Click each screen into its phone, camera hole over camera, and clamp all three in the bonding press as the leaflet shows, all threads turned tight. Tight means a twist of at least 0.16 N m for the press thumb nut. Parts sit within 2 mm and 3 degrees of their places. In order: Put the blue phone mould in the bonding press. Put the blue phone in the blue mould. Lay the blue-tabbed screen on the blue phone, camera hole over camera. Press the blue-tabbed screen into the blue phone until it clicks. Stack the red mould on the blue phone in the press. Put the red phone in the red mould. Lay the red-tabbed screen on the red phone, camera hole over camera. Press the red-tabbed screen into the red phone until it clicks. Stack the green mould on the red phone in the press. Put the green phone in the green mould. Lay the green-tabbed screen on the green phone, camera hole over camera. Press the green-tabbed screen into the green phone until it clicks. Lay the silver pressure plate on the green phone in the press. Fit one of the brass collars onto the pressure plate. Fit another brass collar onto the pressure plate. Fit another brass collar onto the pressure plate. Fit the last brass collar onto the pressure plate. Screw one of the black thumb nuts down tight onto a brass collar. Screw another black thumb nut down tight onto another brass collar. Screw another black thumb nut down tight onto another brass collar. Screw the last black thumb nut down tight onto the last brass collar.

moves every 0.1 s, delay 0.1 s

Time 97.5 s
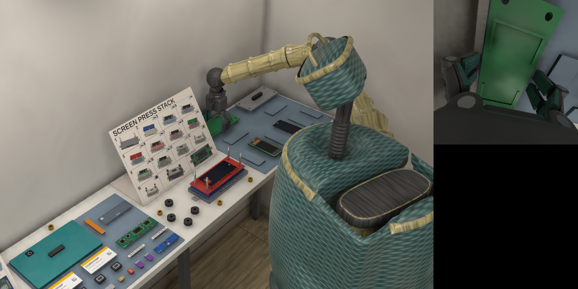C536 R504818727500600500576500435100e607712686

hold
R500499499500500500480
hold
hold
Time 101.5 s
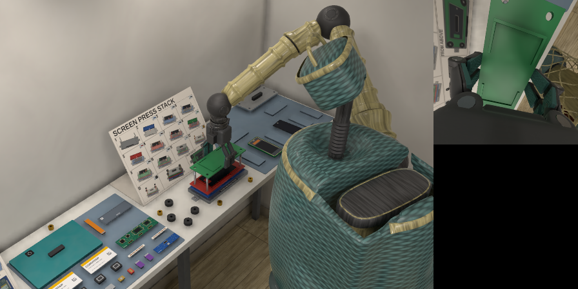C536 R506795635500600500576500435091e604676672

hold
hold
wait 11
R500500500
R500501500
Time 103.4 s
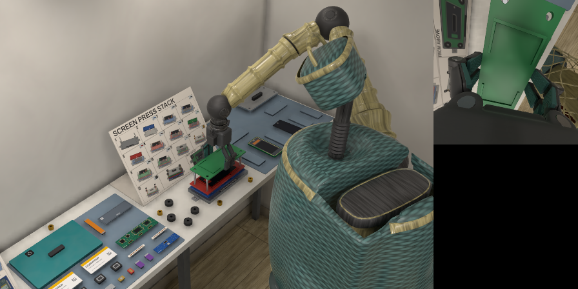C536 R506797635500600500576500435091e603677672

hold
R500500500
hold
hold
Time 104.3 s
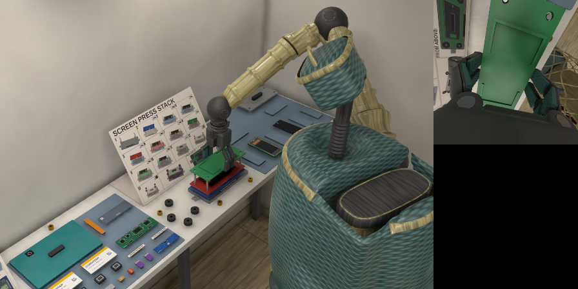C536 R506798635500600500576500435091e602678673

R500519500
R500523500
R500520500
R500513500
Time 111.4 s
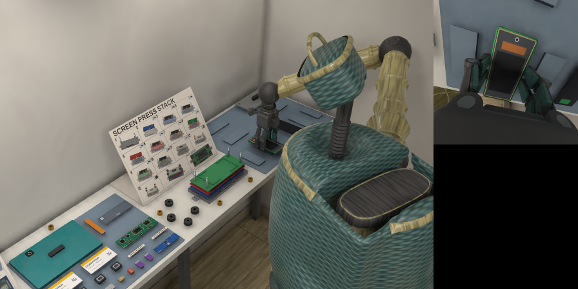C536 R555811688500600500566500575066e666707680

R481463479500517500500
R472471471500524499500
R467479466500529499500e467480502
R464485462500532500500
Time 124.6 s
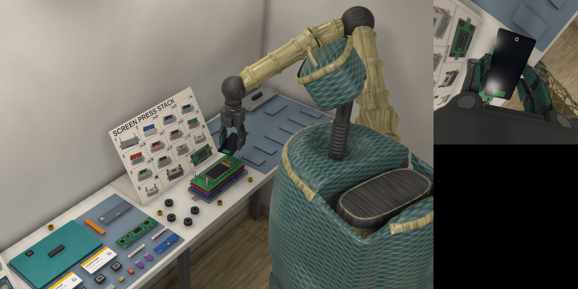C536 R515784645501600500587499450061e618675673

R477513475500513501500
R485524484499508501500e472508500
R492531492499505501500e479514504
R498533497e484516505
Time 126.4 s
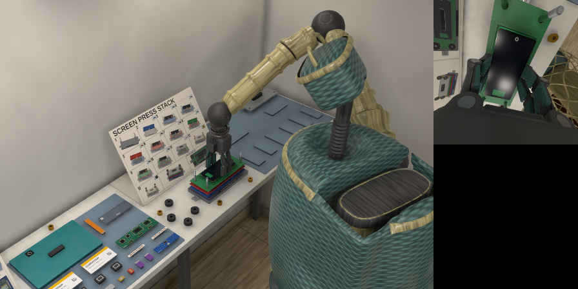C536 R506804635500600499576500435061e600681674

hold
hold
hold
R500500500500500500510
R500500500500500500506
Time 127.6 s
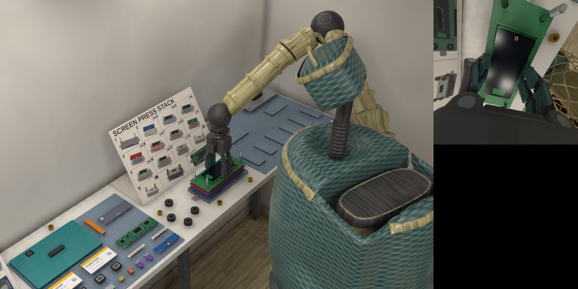C536 R506805635500600499576500435068e600682674

R500495500
R500496500
R500498500
hold
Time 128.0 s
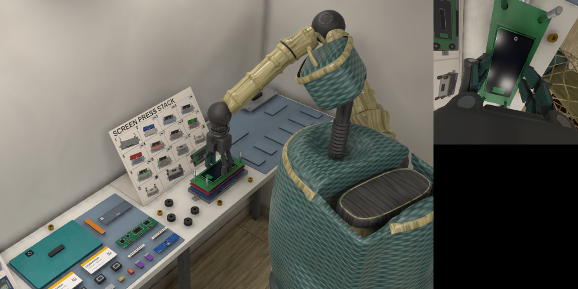C536 R506804635499600499576500435067e600681674

R500499500500500499472
hold
hold
hold
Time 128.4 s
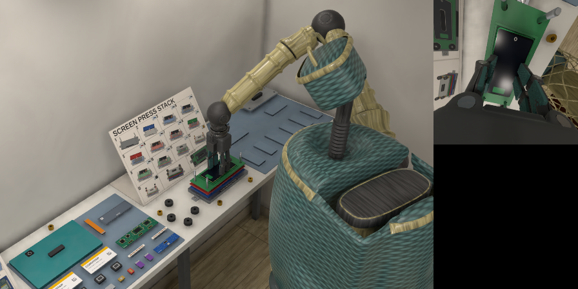C536 R506803635500600499576499435040e600681674

hold
R499502500
R499504500
R500506500
R501506499
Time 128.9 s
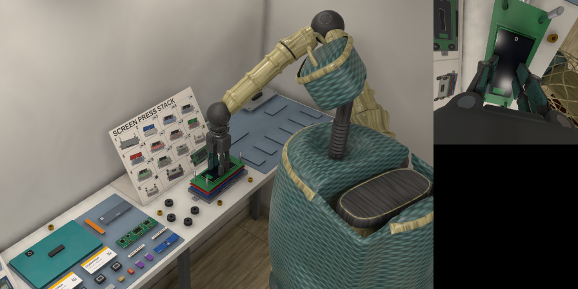C536 R506804635500600499576499435039e600681674

R501508499
R500509500500500500500
R500509500
hold
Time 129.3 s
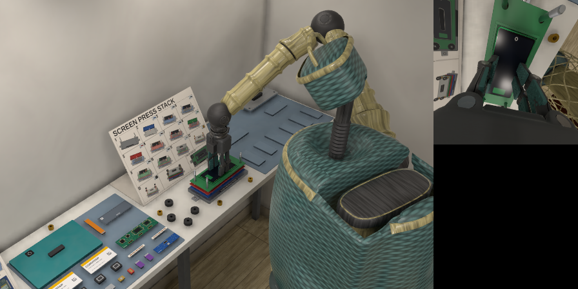C536 R506805635500600500576500435040e599681674

hold
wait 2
R501502500
R501494500500500500506
R501479502
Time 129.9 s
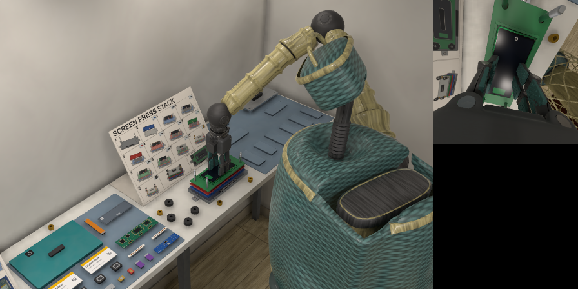C536 R506804635500600500576500435039e600681674

R502465505500501500540e519487497
R505464513500500500540
R507472523500500499540
R511485536500500499518
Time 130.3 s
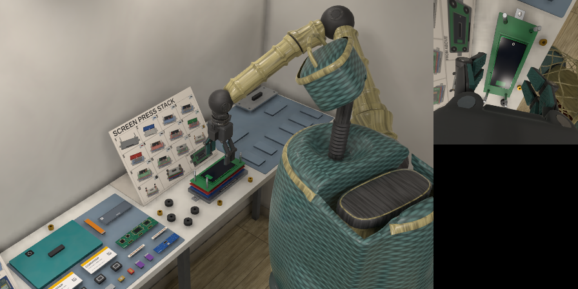C536 R508790641500600500576500435097e610676673

R513495545500500500500
R516502549
R516505550
R516506549e525515509
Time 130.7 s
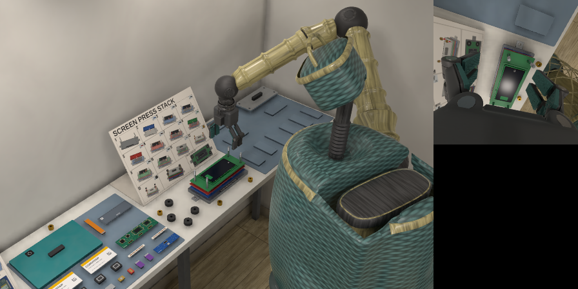C536 R514789662500600500576500435099e622680676

R516506549e524516509
R516506550
R516506550
R515506549
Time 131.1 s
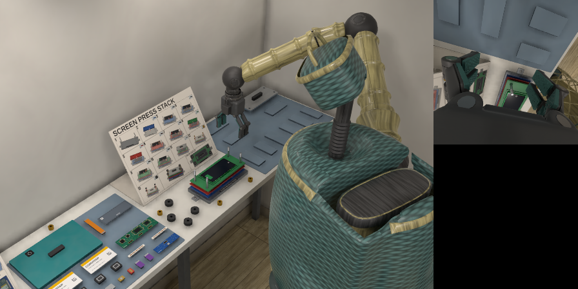C536 R521792681500600499576500435099e630685679

R515506550
R516506550
R516506550
R516506549
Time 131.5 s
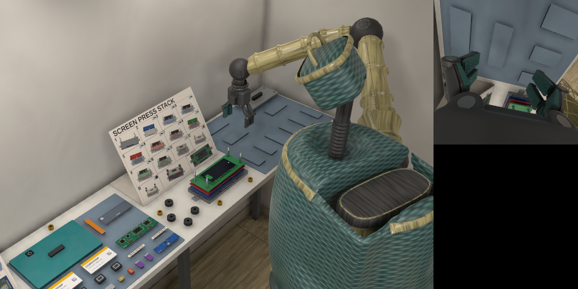C536 R528794703500600499576500435099e637691681

R515506549
R515505550
R515506550
R516506549e501516505
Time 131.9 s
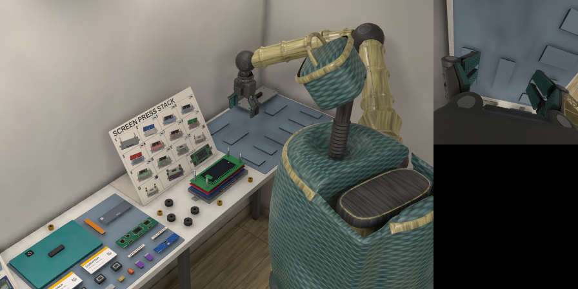C536 R535797725500600499576500435099e640697683

R516506549e500517505
R515505550
R515505550
R514505549501499500500
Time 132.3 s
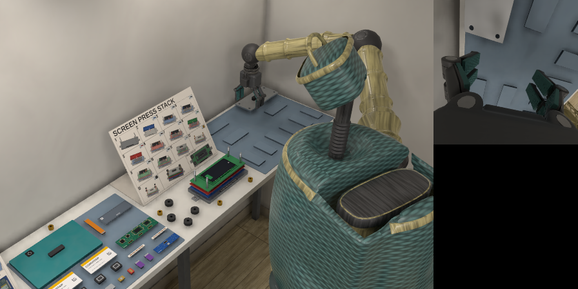C536 R542799747500600499576500435099e639704685

R514505549
R514505549
R514506548
R513508544
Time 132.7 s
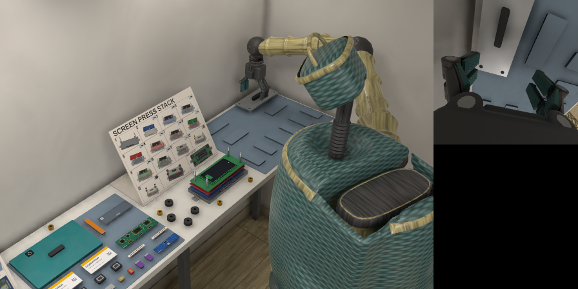C536 R550802771500600499576500435099e631714688

R510512536
R506518524
R502521513
R501517505
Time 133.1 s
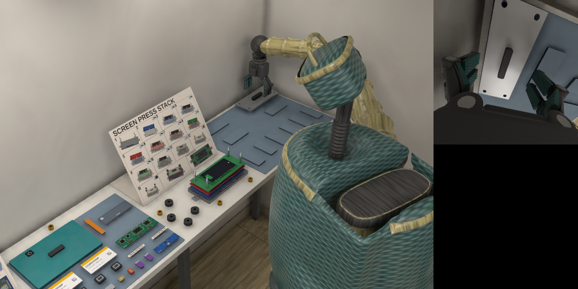C536 R553810783500600499576500435099e624723690

R499509501
hold
R499500499
hold
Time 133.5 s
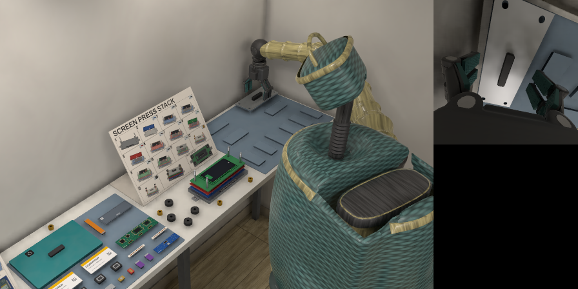C536 R553812783500600500576500435099e624725690

hold
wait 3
R499504500
R499509501500501500500
R499511501
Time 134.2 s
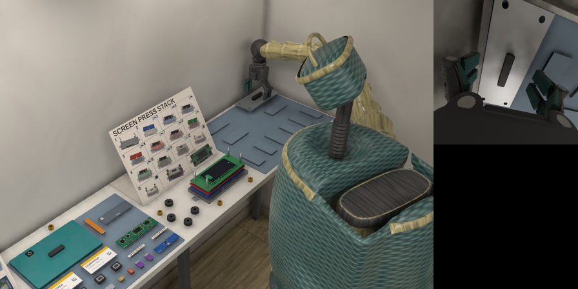C536 R553813783500600500576500435099e623725690

R500510500
R500508500
R500505500
hold
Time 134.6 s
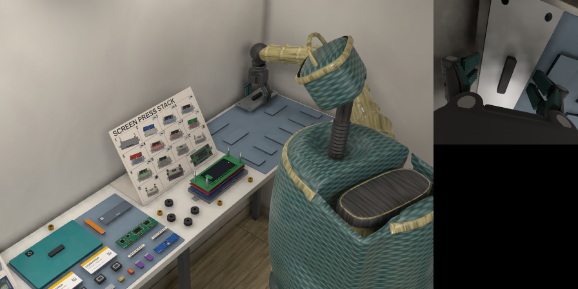C536 R553818784500600500576500435099e622728690

hold
R500499499500500500480
hold
hold
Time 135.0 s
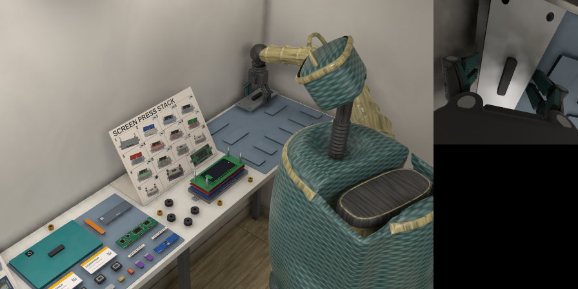C536 R553818784500600500576500435091e622728690

hold
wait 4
R499493500
R499485500
R500469500
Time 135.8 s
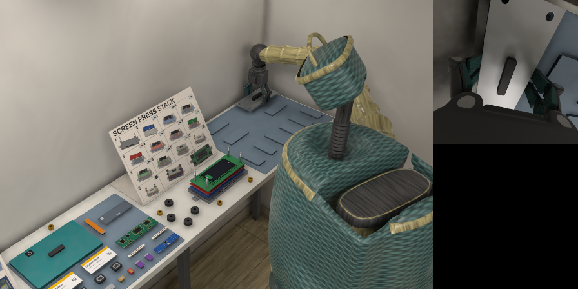C536 R553818784500600500576500435092e622728690

R500456498
R498450493
R495452486
R492462475
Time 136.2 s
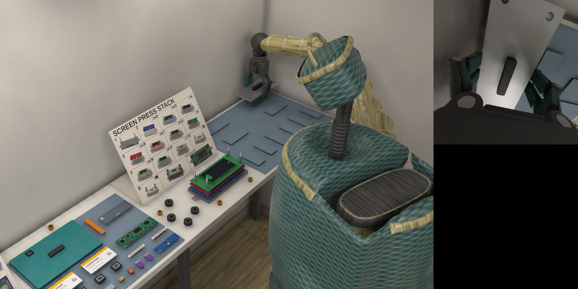C536 R553802783500600500576501435092e625719689

R488474464
R485486454
R483493449
R483497447
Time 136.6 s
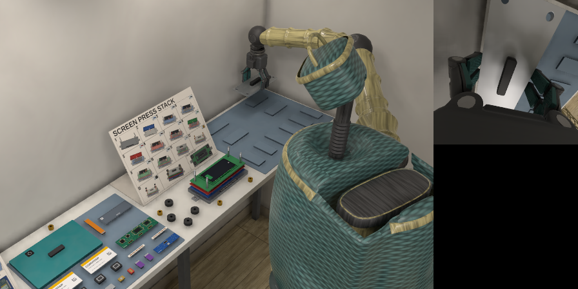C536 R547791766500600501576501435092e636705686

R483498447
R483498447
R483498447
R483498447
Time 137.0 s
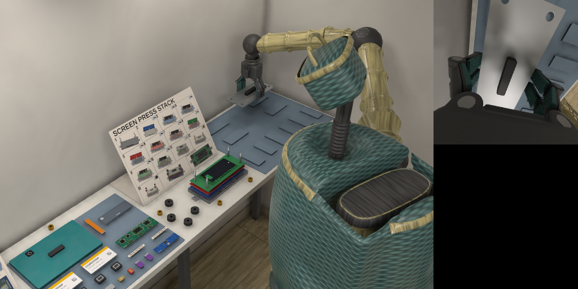C536 R541791746500600501576501435092e640700684

R483498447
R482498447
R482498447
R483498447e496491497
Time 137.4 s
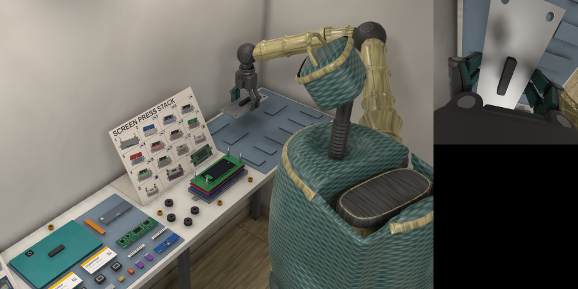C536 R534790724500600501576501435092e641694682

R483498446
R483499446
R482498447
R482497447
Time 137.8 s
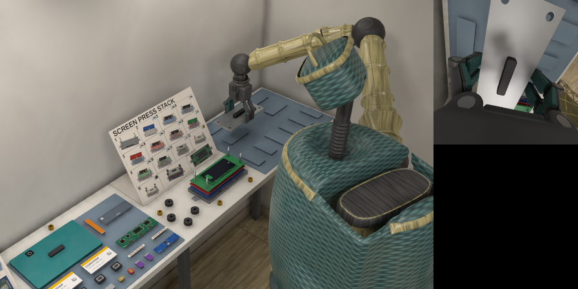C536 R527791701500600501576501435092e638689680

R483498447
R483498447
R483498447e479491496
R483498448e477492496
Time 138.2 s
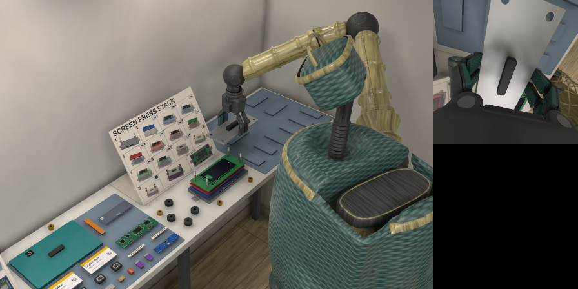C536 R520790678500600500576500435092e630684678

R483499448
R482498447
R483499448
R484499451
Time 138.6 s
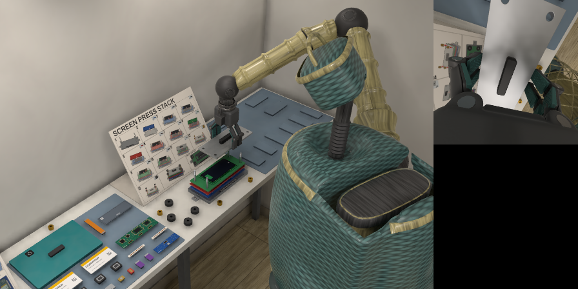C536 R512790653500600500576500435092e615678675

R486500457
R490505469
R494510481e484505499
R497510491
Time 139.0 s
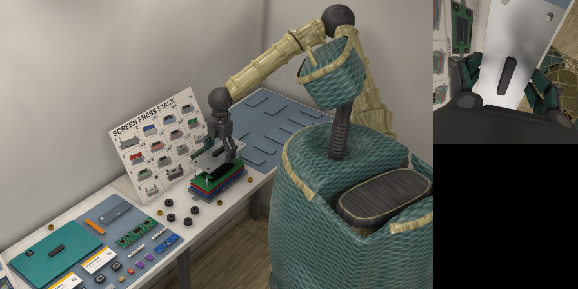C536 R506792637500600500576500435092e605676672

R499507497
hold
hold
hold
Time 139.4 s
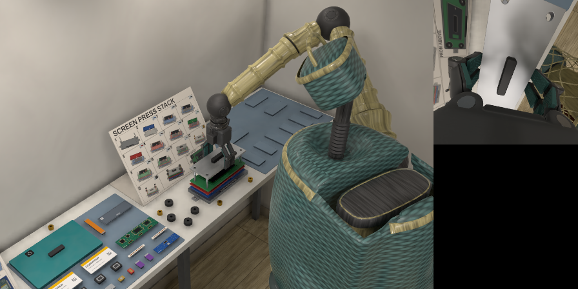C536 R506795636500600500576500435092e604677673

R500499500
hold
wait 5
R500499500
R500500500
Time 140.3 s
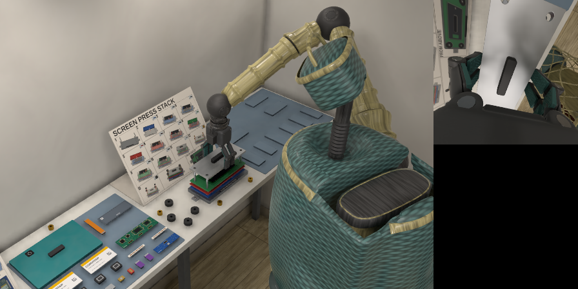C536 R506795636500600500576500435092e604677673

R500501499
R500504499
R500506500
R500504500
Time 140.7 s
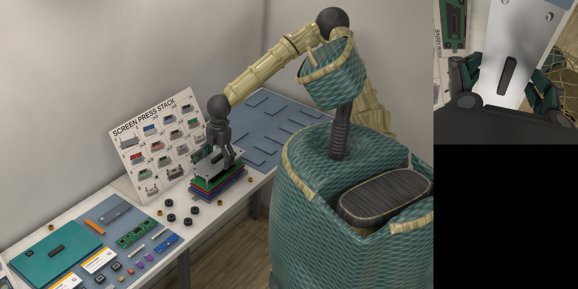C536 R506797636500600500576500435092e603678673

hold
hold
hold
hold
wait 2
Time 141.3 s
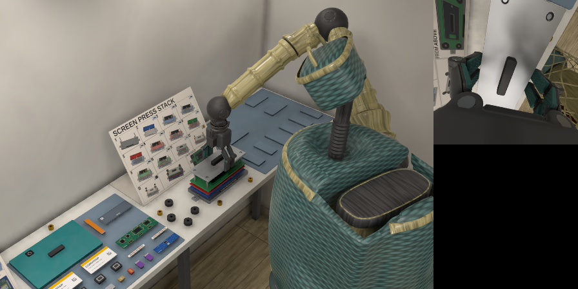C536 R506798636500600500576500435092e602679673

R500501500
R500505500
R500510500
R500512499
R500511499
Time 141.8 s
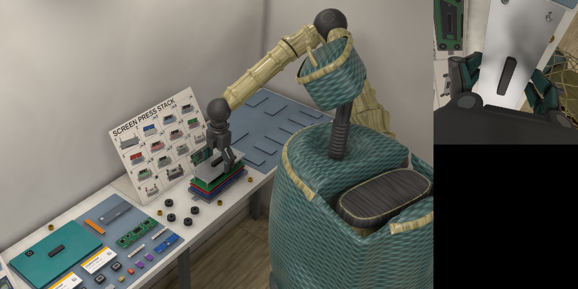C536 R506801636500600500576500435092e601680673

R500507500
R500504500
R500502500
hold
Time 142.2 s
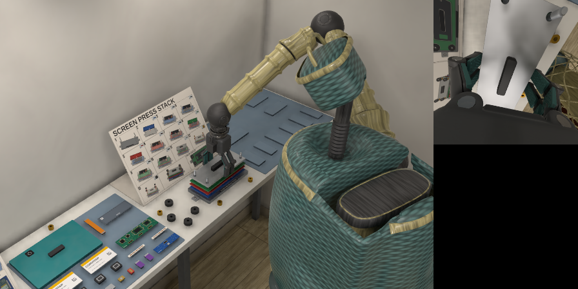C536 R506805636500600500576500435092e600682674

hold
hold
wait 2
R500500499501500500512
hold
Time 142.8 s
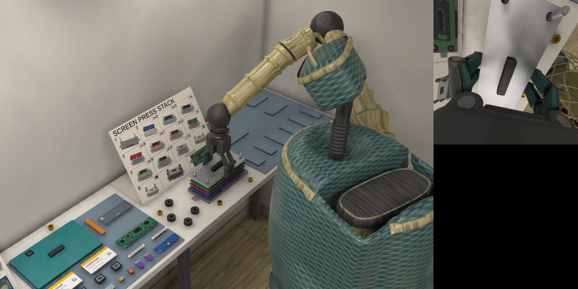C536 R506806636500600500576500435096e599682674

hold
hold
hold
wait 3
R500493500
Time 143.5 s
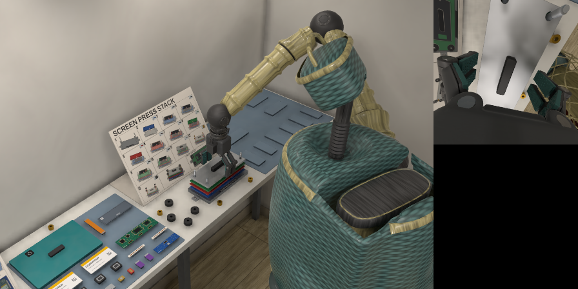C536 R506806636500600500576500435104e599681674

R500484500
R500471500
R502463499499498500460e518487497
R506466499499494500460e522490499
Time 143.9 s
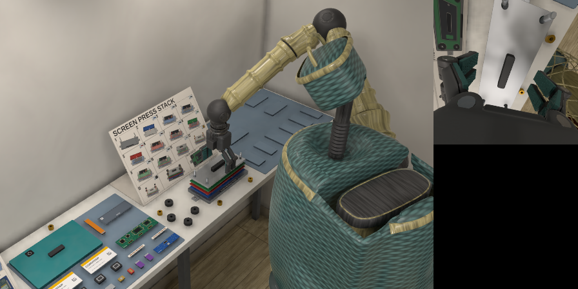C536 R506799636500600501576501435104e602678673

R513476499500488500460e522494501
R522490499500480499460
R530502498500472499464
R539511497500464500500
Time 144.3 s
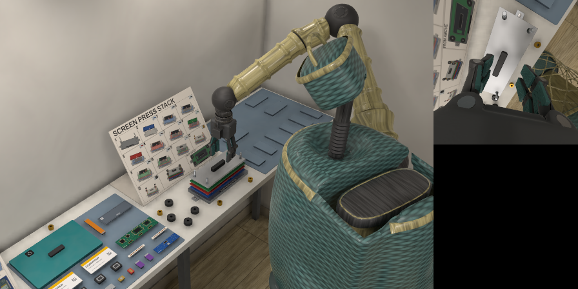C536 R511788635500600500586500450052e612675673

R544514497500460500500
R543516497500461499500e538520511
R538518497500465499500
R528524498500473499500
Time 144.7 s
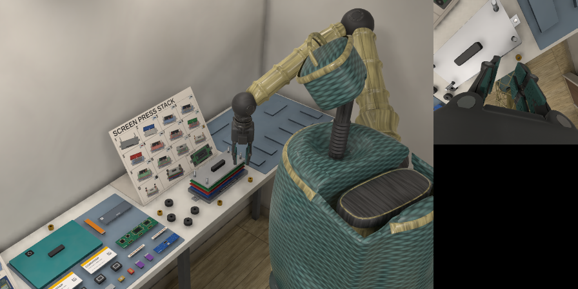C536 R529794634500600500600500504032e628682678

R518529499500482499500
R509531499500491499500
R503529499
R501521499500500500500
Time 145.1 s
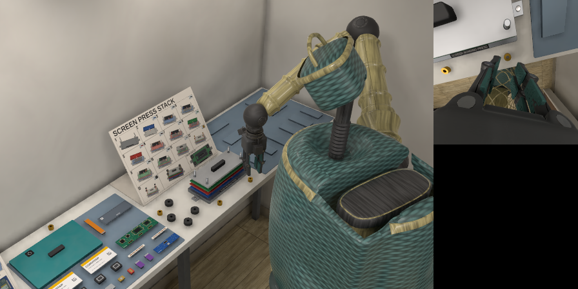C536 R538807634500600500594500533032e631691681

R500511500
R500503500
hold
hold
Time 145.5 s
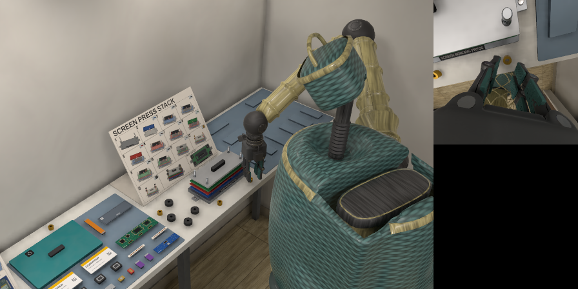C536 R538812634500600500594500533032e630693682

hold
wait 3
R499506500
R499511500
R500513500
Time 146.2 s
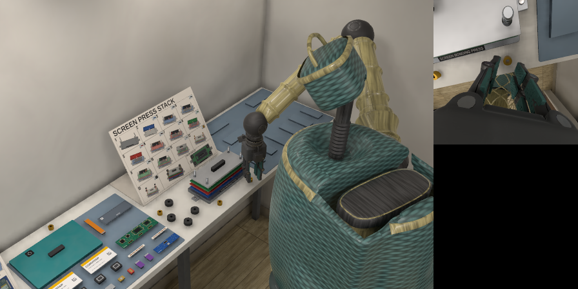C536 R538813634500600500594500533032e630693682

R500512500
R500510500
R499507499e499507503
hold
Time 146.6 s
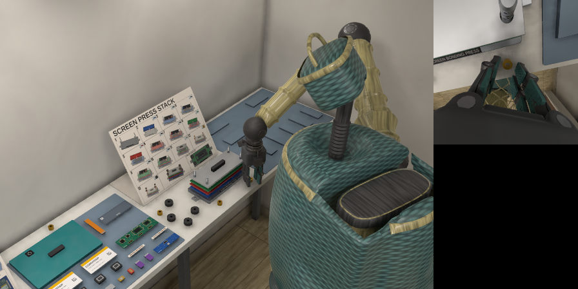C536 R538818634500600500594500533032e627696683

hold
R500499500
R500500500500500500476
hold
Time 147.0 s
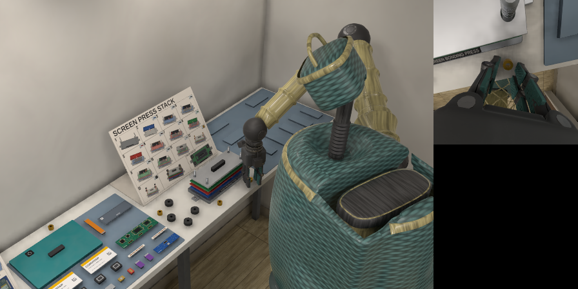C536 R538819634500600500594500533032e627697684

hold
hold
hold
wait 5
R500493500
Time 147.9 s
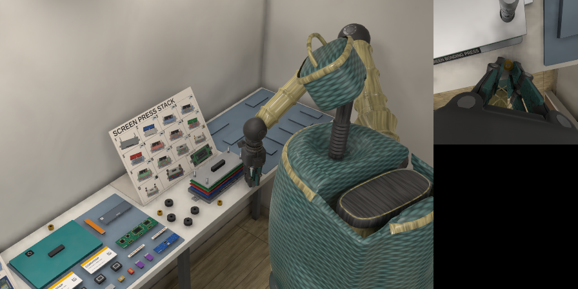C536 R538819634500600500594500533017e628697684

R500484500
R499471499
R500460499
R499453500
